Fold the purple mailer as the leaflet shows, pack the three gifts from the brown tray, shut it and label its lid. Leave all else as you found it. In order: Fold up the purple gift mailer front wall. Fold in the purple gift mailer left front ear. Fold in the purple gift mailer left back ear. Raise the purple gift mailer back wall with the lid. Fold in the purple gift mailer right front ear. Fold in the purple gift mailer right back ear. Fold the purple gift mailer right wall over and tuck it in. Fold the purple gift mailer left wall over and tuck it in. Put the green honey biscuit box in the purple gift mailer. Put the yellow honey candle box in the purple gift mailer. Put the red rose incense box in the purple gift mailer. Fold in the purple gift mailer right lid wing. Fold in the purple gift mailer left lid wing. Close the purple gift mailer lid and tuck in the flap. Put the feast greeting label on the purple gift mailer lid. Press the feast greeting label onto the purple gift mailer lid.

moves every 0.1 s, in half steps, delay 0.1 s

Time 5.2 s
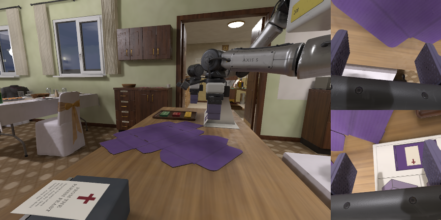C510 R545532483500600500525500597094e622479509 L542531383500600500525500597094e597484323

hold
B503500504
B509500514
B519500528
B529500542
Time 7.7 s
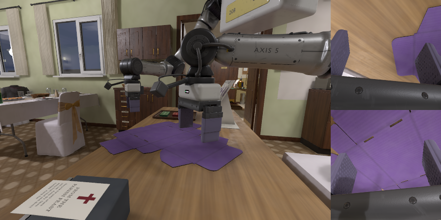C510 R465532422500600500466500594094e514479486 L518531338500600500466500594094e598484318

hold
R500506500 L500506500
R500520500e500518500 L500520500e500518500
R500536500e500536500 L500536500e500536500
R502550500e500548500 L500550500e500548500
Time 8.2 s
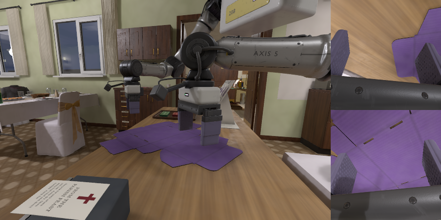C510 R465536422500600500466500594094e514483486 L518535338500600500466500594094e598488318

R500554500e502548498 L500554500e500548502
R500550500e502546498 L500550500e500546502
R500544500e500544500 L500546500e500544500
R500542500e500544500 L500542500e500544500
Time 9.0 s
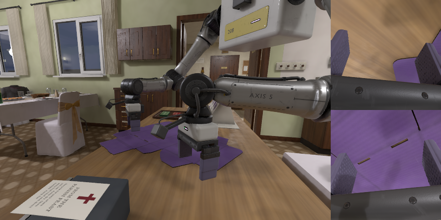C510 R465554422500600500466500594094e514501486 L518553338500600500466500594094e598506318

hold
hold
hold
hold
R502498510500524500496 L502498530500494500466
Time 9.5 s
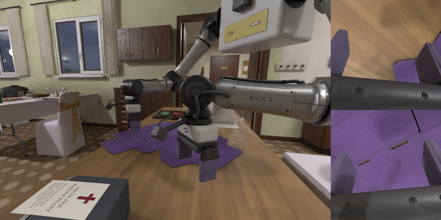C510 R465554422500600500466500594094e514501486 L518553338500600500466500594094e598506318

R502494520500550498500 L504494560500488500500
R504492528502564498500 L505494594500484500500
R504492528502564498500 L507492610500480500500
R504492524502562498500 L505490618500478500500
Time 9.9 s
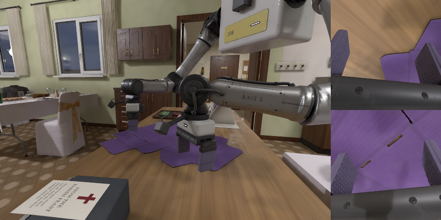C510 R465553426501600501500499600091e518504488 L519552351500600500458500591092e596511328

R504492524500562498500 L507488622500476500500
R504492524500562498500 L507488624500476500500
R504492524502562498500 L507494622500476500500
R504492524502562498500 L505514604500480500500
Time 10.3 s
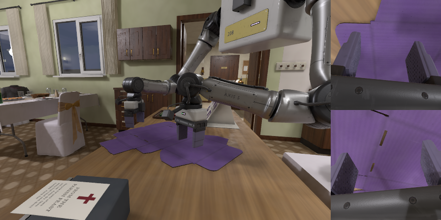C510 R466551430503600500538499593090e522506488 L520549373500600500445500584060e594516341

R502492524502562500500 L503536578500486500500
R502492524502562500500e522512502 L504550542500492500500
R504492522500562498500e520512500 L504550514
R504492522500562498500 L500532500
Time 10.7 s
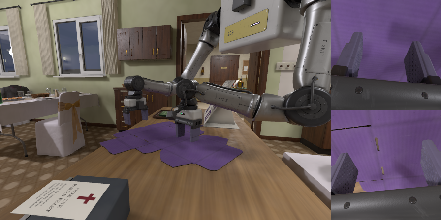C510 R467549436504600500578497563090e528510488 L521557390500600499436501577060e594518354

R502492524500562498500
R502492526502562498500
R502492524502562498500
R504492524502562498500
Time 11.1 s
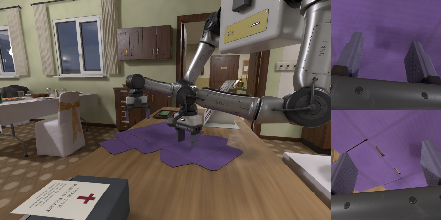C510 R467547441505600498597496523090e533513486 L521559390500600500436500577060e594519354

R504492522502562498500
R504492524502562498500
R502492524502562498500e522508486
R502492524502562500500e520506488
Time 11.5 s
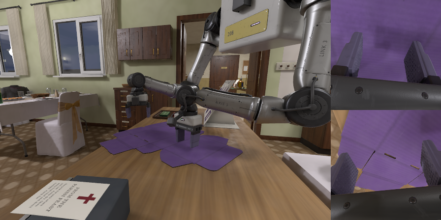C510 R468546445505600497598494484090e537514483 L521559390500600500436500577060e595519354

R502492524502562500500
R504496522500562498500
R502502520500558498500
R502530518502546498500
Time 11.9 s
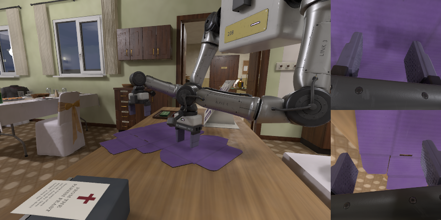C510 R469544450504600495578494438090e542516478 L521559390500600500436500577060e595518354

R502558514502530500500
R502568508500514500500
R500558502e508504504
R498534500e502502508
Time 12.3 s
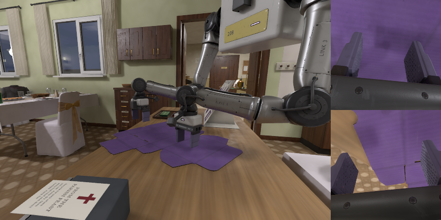C510 R469555453504600495565493424090e545517476 L521559390500600500436500577060e595518354

hold
hold
hold
R498522502 L500518500
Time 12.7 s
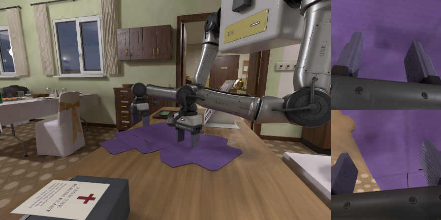C510 R469558453504600495565494425090e545517477 L521559390500600500436500577060e595519354

R496542504 L498536502
R498540502 L498540504
R500524500 L498530502
R500514500502500502500 L498516500
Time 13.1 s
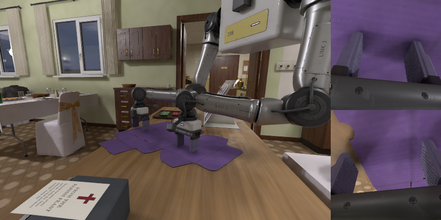C510 R468565453504600495565493425090e545517477 L521565391500600500436500577060e594519355

R498514500504500502485
R502516498502500502500 L500514498500500500500
R504516496500500502500
R504516496500500502500
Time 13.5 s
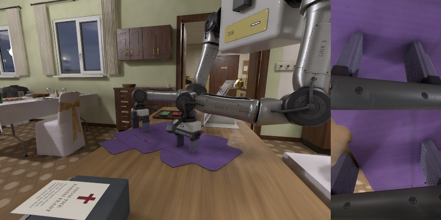C510 R468565453502600498565497424089e546517476 L521565391500600500436500577060e595518355

R504516498502500502500
L502514498
hold
hold
R504512498508500508500
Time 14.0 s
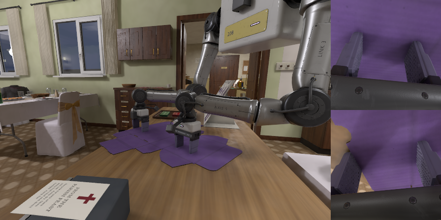C510 R468565453502600498565497424079e546517476 L521565391500600500436500577060e594519355

R504508498514500514505e520504490
R506504496522500520500e532506476
R506500496526500524500e538508468
R506498494530500526500e542508464
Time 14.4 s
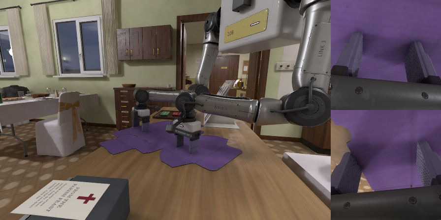C510 R468564453492599510565513425078e550518473 L521565391500600500436500577060e594519355

R508498494530500526504e542506462
R510498492532500526500e544504460
R510498490532500526504e544502464
R512498488530500526500e538502476
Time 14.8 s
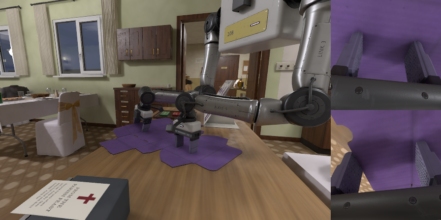C510 R469561452474592530560539430074e558519465 L521565391500600500436500577060e594519355

R512498488526500522516
R508494494510498508500
R502492500492498492516
R500496502476500480500
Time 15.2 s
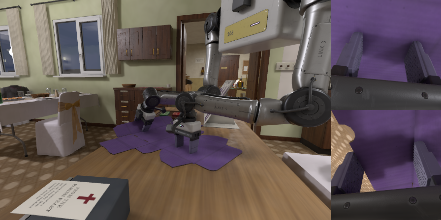C510 R469559451468588537558548434078e560519464 L521565391500600500436500577060e594519355

R496504506468502474500
R496512506466500470500
R496512504466500470497
R498512504466500470500
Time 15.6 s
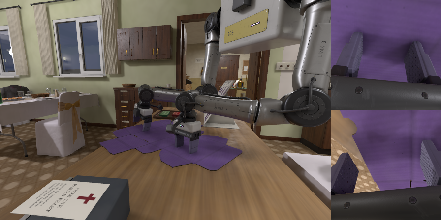C510 R469560452487598515564520426087e554518463 L521565391500600500436500577060e594519355

R498512504464500470500e460492506
R498510504464500470500e456492510
R498510502468500472500
R504506496480500482500
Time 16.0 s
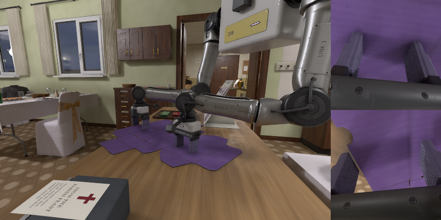C510 R468562453506600493565491425087e548517463 L521565391500600500436500577060e594519355

R510502488
R514488486
R512474488500500500500
R516468484
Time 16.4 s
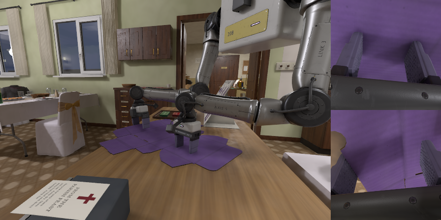C510 R470561451511599487565483426088e546516463 L521565391500600500436500577060e594519355

R520470478
R526474472502500502500
R528482468506500504460
R532494466510500508460
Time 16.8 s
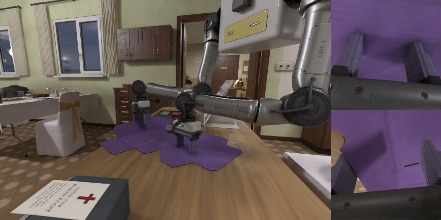C510 R473554447508599490565487425089e550517459 L521565391500600500436500577060e595519355

R532506464512500510460
R524514476512500510500
R510514490510500510500
R500516502506500506460
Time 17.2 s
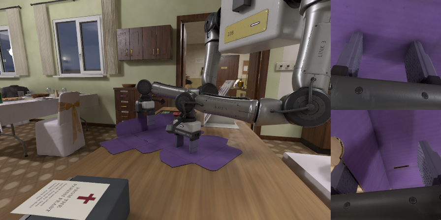C510 R476554443501600498565498424077e556517457 L521565391500600500436500577060e594519355

R498518504502500500460
R496516506500500498460
R496512506500500500460e494500512
R496508506500500500460
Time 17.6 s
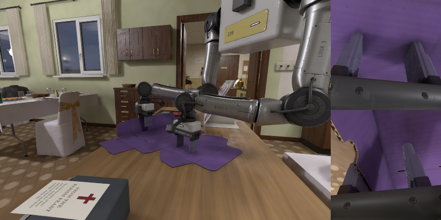C510 R475557445500600500566500424040e556518458 L521565391500600500436500577060e594519355

R496508506500500500464
R498506504
R498504504
hold
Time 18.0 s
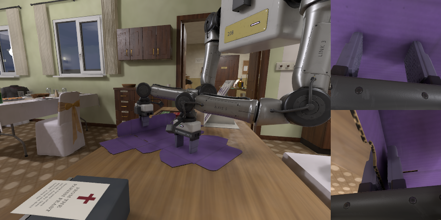C510 R474558446500600500566500424004e555518460 L521565391500600500436500577060e594518355

hold
hold
L502484498500500500460e498500490
R498502498 L502450496500500500460e494498488
R488498482500490500500 L500410490500500500460e490496484
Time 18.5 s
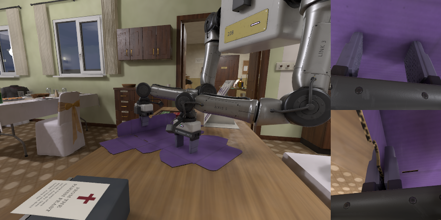C510 R474558446500600500566499425002e554518460 L521563390500600500436500577060e594519354

R474496462500480502500 L500394476502502502460
R462496444502474502500 L500410440516514508460
R460498438502470502500 L505440404530526512460
R464500430500466500500 L511464380536532516500
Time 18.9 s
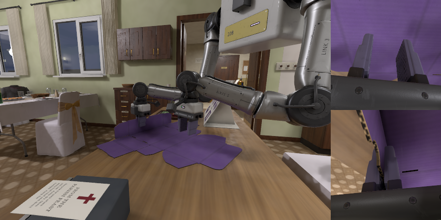C510 R469557440500600500574500433002e549516458 L521545386498600505439495579031e594518349

R467502426500464500500 L511474376536532516500
R465500422500462502500 L509478378536532516500
R465500418500460502500 L507478378536530516500
R469500412500458502500 L509478382534528516500
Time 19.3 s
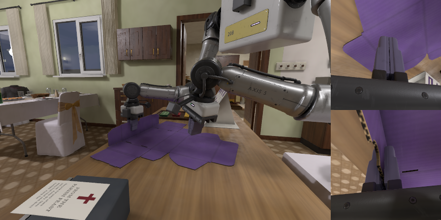C510 R461557423500600500590500457002e536510451 L523538358490593534463465586000e607510323

R477500410500456502500 L509480392530526516500
R483500410500454502500 L509484414524522512500
R489500410500452500500 L506488438518516508500
R497500412500450500500 L502494468510510504500
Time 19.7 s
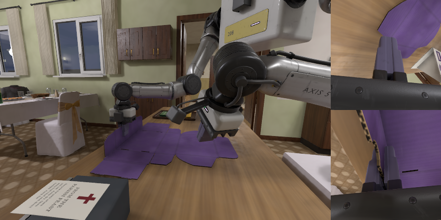C510 R456557404500600500599500489002e526502443 L525534337489584554482445582000e611503312

R505500414500448502500
R515500418500446502500 L500502502500500500500
R523500424500446502500 L502502502
R532500430500444502500
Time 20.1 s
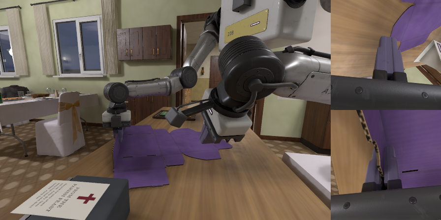C510 R458557387500600500596499527002e522495434 L524534335489582556485443580000e611503312

R542500438500442500500
R550502448500442500500e516502486
R556502458500442502500e524514496
R562502470500440502500
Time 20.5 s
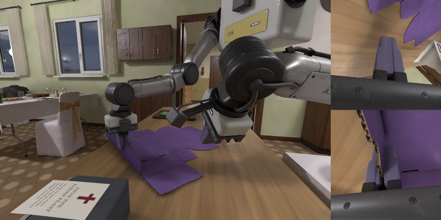C510 R467557374500600500577500563002e524494430 L525534335489582556485443581000e611503312

R568500480500440500500e534534520
R572502493500440500500e530540536
R574502505500438500500e532544544
R574502515500438500500e538542548
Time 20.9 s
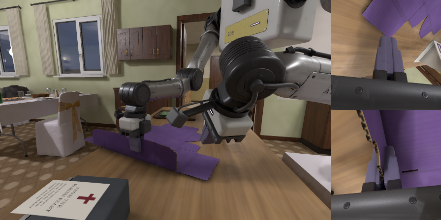C510 R481557371500600500543500590002e531502436 L525534335489582556485443581000e611503312

R576502523500440500500e538542554
R572502531500440500500
R568502538498440500500
R562502544498440500500
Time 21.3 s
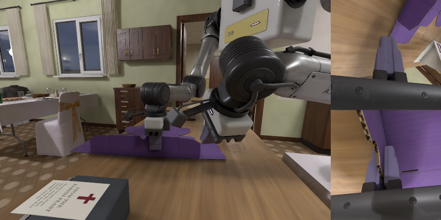C510 R496557375500600501499499600002e538510448 L525534335489582556485443581000e611503312

R558502548500442500500
R552502550500442500500
R546502552500444500500
R540500552498444500500
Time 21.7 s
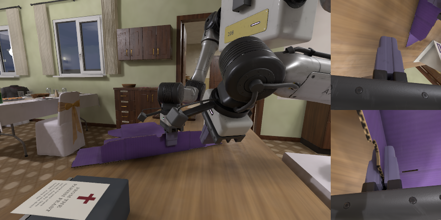C510 R508557385500600500458500591002e540514462 L525534335489582556485443581000e611503312

R534500550498446500500
R524502548500446500500
R518502546500446500500
R512500542498448500500e474490556
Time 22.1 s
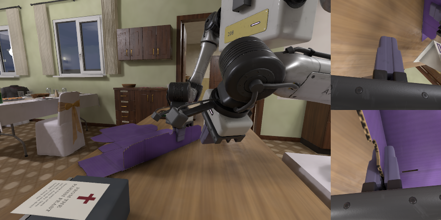C510 R515557395500600501426499567002e538515475 L525534335489582556485443580000e611503312

R508500538498452500500e472488552
R502500534500454500500
R498500532500454500500
R494500528498456498500
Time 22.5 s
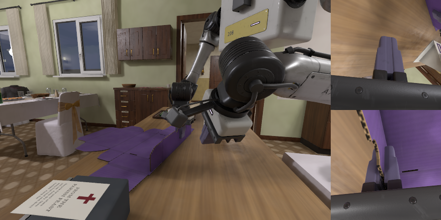C510 R516557403499600501407499537002e532512484 L525534335489582556485443580000e611503312

R490500526498458498500
R486500520500462500500
R484502518500464500500 L500502502
R482502514498466498500 L506512516
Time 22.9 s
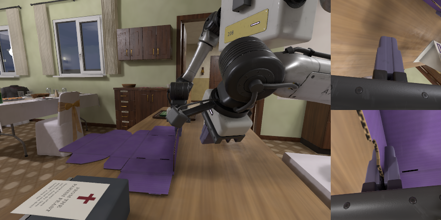C510 R514557408499600501400499508002e527509489 L525534335489582556485443581000e611503312

R480504514498468498500 L510526534
R480504512500472500500 L516540552
R484506508500476500500 L518546560
R490504504500486498500 L518546558
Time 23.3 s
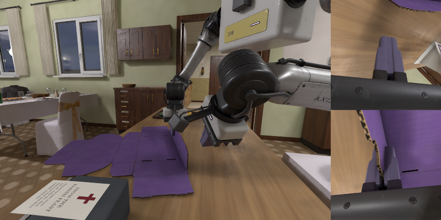C510 R510557411499600500401499486002e522506492 L527540343490582556485443581000e614506317

L514540550
L508522530
hold
L500500500
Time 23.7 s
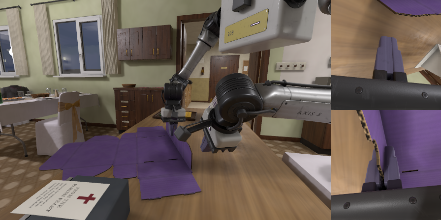C510 R509558411500600500402500482002e522506492 L529547351490582556485443581000e616508321

hold
L500504502
L498518514
L494536528
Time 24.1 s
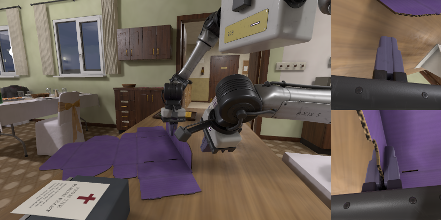C510 R509558411500600500402500482002e522506492 L529548352489582556485443581000e616509322

L494546536500502500500
L488546534
L466530512
L440510494498500500500
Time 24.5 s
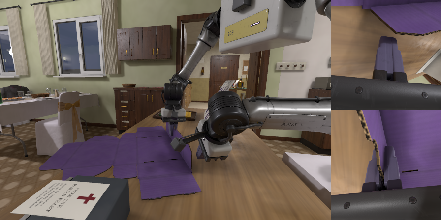C510 R509558411500600500402500482002e521506492 L526557358490582557486442580000e612512327

L428498485496500496500
L430498496498500494500
L434500516498500490500
L440500536498500486500
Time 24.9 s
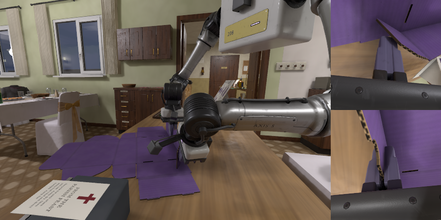C510 R509558411500600500401500483002e522506492 L513557357493583556484444581000e600511327

L452500554498500484500
L466500562500500484500
L482500558500500482500
L490500552498500482500
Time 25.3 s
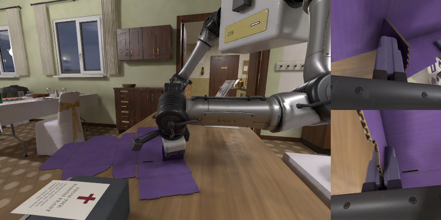C510 R509558411500600500401500483002e522506492 L504557369504583555477447582000e583511335

L500498552498500484500
L512498558500500486500
L528500556500500490500
L536502546498500494500
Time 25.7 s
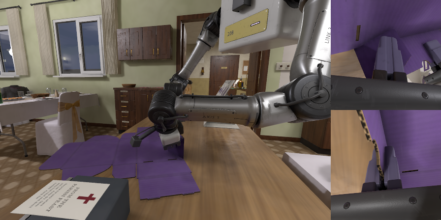C510 R509558411500600500402500483002e522506492 L506556380513583554472451582000e581512341

L526500528
L508498510498502500540
L482490494500502500540
L454480482500500500540
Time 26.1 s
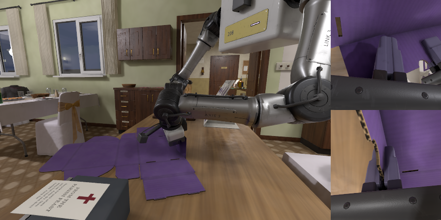C510 R509558411500600500402500481002e521505492 L508556383513584553472452583000e581513342

L422470467496500502540
L408468457486502504540
L406476449470504510540
L412484445454506516540
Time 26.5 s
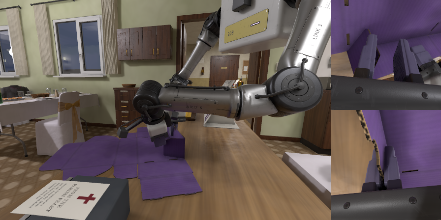C510 R509558411500600500402500482002e522506492 L490550375511589544475460588035e566506341

L418492443446506520540
L424498441446506520540
L438520440460504514534
L456540440476504508500
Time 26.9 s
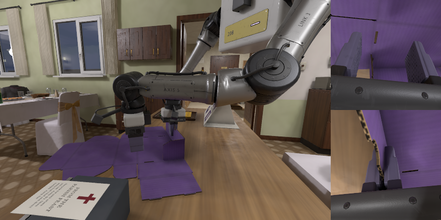C510 R509558411500600500402500482002e522506492 L476549365501599513481487597067e556499340

L478550450490502504500
L492544464
L498528482
L500512494
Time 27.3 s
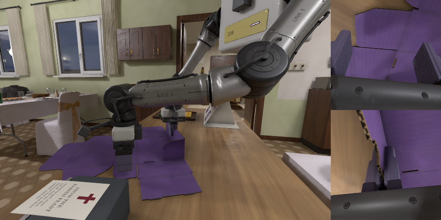C510 R509558411500600500402500482002e522506492 L472559355499600506483494598087e551495341

L500502500
hold
L500504500
L502518500
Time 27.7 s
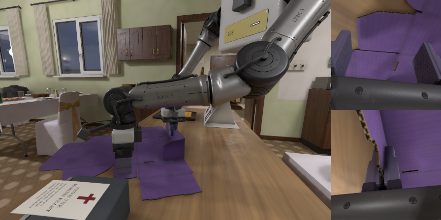C510 R509558411500600500402500482002e522506492 L472559355499600506483493598087e551495341

L502532498
L502532498498498500500
L500522500
L500514500498500500500
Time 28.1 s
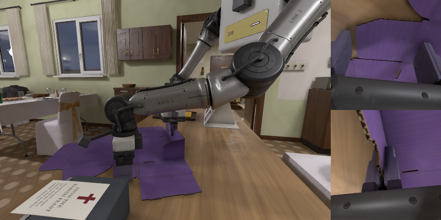C510 R509558411500600500402500482002e522506492 L472565355499600506482494598087e550495343

L500512500496500500485
L500516502
L500516506498500500500
L500516506498502500500
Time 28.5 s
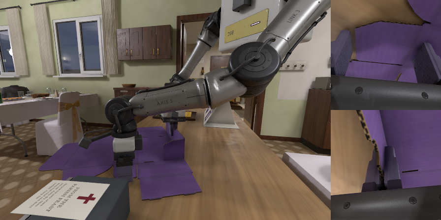C510 R509558411500600500402500482002e522505492 L472565355499600503481497598084e549495344

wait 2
R500502502500498500500
L504514504
hold
L504514504496500498506
